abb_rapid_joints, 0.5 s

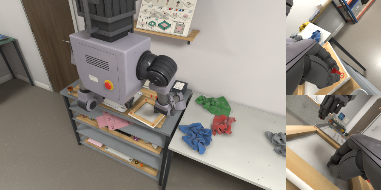R joints 21 -5 50 56 -83 -108, 425 -30 35, -4 40 -91, -10 91 41, 0, tips 15 47 121, 21 54 126, 5 49 124, -12 43 56, -28 40 51. L joints -13 0 110 42 -97 -95, 291 151 95, 7 -9 -99, 16 98 -8, 1, tips 15 -37 124, 21 -56 125, 5 -50 124, -12 -43 56, -28 -40 51. Torso joints 737. Base. Camera -526 -490 1019, 67 42 -61, 54 -84 2
T_ROB_R: MoveAbsJ [21.0,-5.3,50.2,56.4,-83.2,-107.7], vmax, fine, tool0;
T_ROB_R: g_MoveTo 0.0;
T_ROB_R: Set_thumb [15.2,47.4,121.3];
T_ROB_R: Set_index [21.0,53.7,126.1];
T_ROB_R: Set_middle [5.0,49.0,123.8];
T_ROB_R: Set_ring [-11.8,43.1,55.7];
T_ROB_R: Set_little [-27.8,40.3,51.1];
T_ROB_L: MoveAbsJ [-12.9,0.1,109.6,42.2,-97.1,-95.4], vmax, fine, tool0;
T_ROB_L: g_MoveTo 0.8;
T_ROB_L: Set_thumb [14.7,-37.2,124.3];
T_ROB_L: Set_index [21.2,-56.3,125.4];
T_ROB_L: Set_middle [5.0,-49.6,123.8];
T_ROB_L: Set_ring [-11.8,-43.3,55.6];
T_ROB_L: Set_little [-27.8,-40.2,50.7];
Set_torso [737.2];
Set_base [0.0,0.0,0.0];

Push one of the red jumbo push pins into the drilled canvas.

T_ROB_R: MoveAbsJ [21.4,-5.3,48.4,56.3,-82.3,-108.6], vmax, fine, tool0;
T_ROB_R: Set_thumb [17.3,60.6,115.4];
T_ROB_R: Set_index [20.0,40.3,120.8];
T_ROB_R: Set_middle [5.0,40.8,119.8];
T_ROB_R: Set_ring [-11.7,43.1,55.6];
T_ROB_R: Set_little [-27.6,40.6,51.2];
T_ROB_L: MoveAbsJ [-10.8,-3.1,102.9,39.2,-94.4,-98.8], vmax, fine, tool0;
T_ROB_L: g_MoveTo 0.0;
T_ROB_L: Set_thumb [17.1,-46.3,121.6];
T_ROB_L: Set_index [20.3,-48.4,122.5];
T_ROB_L: Set_middle [5.0,-48.6,122.7];
T_ROB_L: Set_ring [-11.6,-43.4,55.6];
T_ROB_L: Set_little [-27.3,-39.5,51.1];
Set_base [0.1,-0.1,0.0];
